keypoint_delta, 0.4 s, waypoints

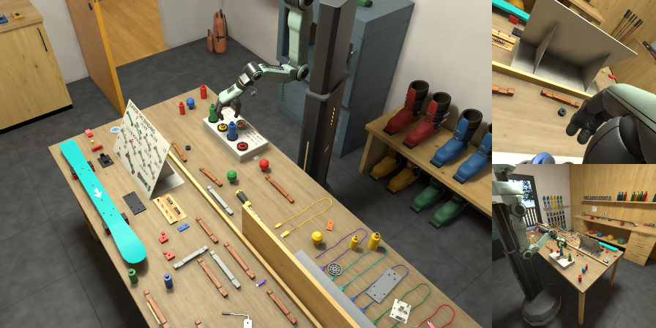R -85 1282 1618, 0 100 0, -99 0 -14, 52, tips 19 21 149, 31 91 150, 8 92 150, -13 48 79. Base. Camera 2298, 0 71 71, 100 0 0

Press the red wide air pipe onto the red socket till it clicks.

R412481609505499502496500501t500497500i500502500m500501500r500500500
